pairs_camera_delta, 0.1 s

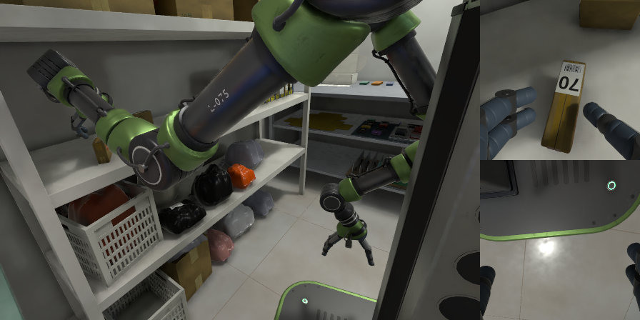R 372 331 836, 6 91 41, -91 -12 39, 126, tips 0 -75 146, 12 74 147, -12 74 147. L -434 -87 733, -41 49 77, 85 -9 52, 46, tips 0 32 146, 12 -31 147, -12 -31 147. Base. Camera 1114, -6 -91 -41

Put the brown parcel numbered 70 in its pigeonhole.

R: position x=+0 y=+0 z=+0 | L: position x=+0 y=+8 z=+6 thumb thumb_x=+0 thumb_y=+1 thumb_z=+0 index index_x=+0 index_y=+0 index_z=+1 middle middle_x=+0 middle_y=+0 middle_z=+0 | base forward=+0 left=+0 turn_left=+0.0
